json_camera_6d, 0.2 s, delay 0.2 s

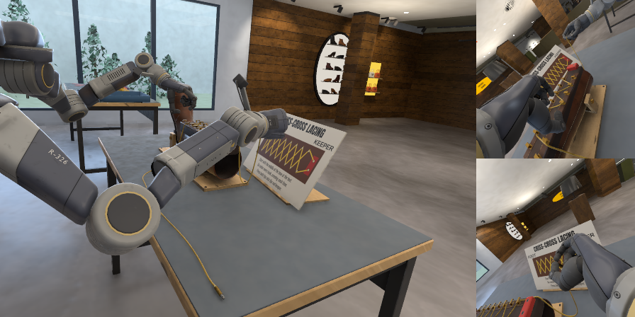R 76 -107 854, -16 -3 99, 97 -17 15, 0, tips 18 38 106, 19 53 108, 7 45 63, -10 43 56, -22 42 51. L -189 -164 1080, 25 95 17, -91 17 38, 21, tips 17 -21 106, 17 -72 108, 6 -43 74, -10 -40 66, -22 -39 59. Base. Camera 391, 8 -95 -29
{"right": {"position": [0.076, -0.107, 0.854], "rotation": [-0.165, -0.985, -0.054, 0.974, -0.171, 0.151], "gripper": 0.000, "thumb": [0.018, 0.038, 0.106], "index": [0.019, 0.053, 0.108], "middle": [0.007, 0.045, 0.063], "ring": [-0.010, 0.043, 0.056], "little": [-0.022, 0.042, 0.051]}, "left": {"position": [-0.189, -0.164, 1.080], "rotation": [-0.329, 0.252, -0.910, -0.909, 0.175, 0.377], "gripper": 0.021, "thumb": [0.017, -0.021, 0.106], "index": [0.017, -0.072, 0.108], "middle": [0.006, -0.043, 0.074], "ring": [-0.010, -0.040, 0.066], "little": [-0.022, -0.039, 0.059]}, "base": [0.000, 0.000, 0.000]}

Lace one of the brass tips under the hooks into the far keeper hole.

{"right": {"position": [0.041, -0.113, 0.904], "rotation": [-0.007, -0.953, -0.304, 0.980, -0.066, 0.187], "gripper": 0.000, "thumb": [0.021, 0.061, 0.089], "index": [0.024, 0.032, 0.090], "middle": [0.007, 0.045, 0.063], "ring": [-0.010, 0.043, 0.056], "little": [-0.022, 0.042, 0.051]}, "left": {"position": [-0.189, -0.163, 1.080], "rotation": [-0.328, 0.253, -0.910, -0.911, 0.172, 0.376], "gripper": 0.022, "thumb": [0.017, -0.021, 0.106], "index": [0.017, -0.072, 0.108], "middle": [0.006, -0.043, 0.074], "ring": [-0.010, -0.040, 0.067], "little": [-0.021, -0.039, 0.059]}, "base": [0.000, 0.000, 0.000]}
